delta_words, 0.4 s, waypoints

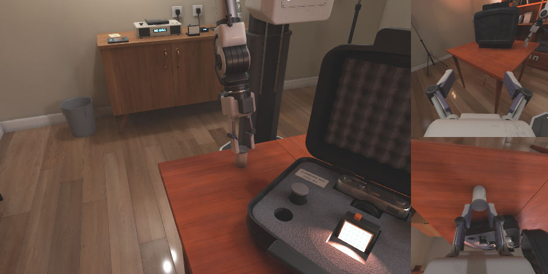R 93 413 633, 13 95 -28, 91 0 42, 33. L 805 294 992, -44 7 -90, -89 12 44, 96. Camera 480, -1 52 85, 100 1 0

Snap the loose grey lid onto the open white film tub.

R down 11 away 3 tipaway 0 close 33 L near 1 tipaway 0
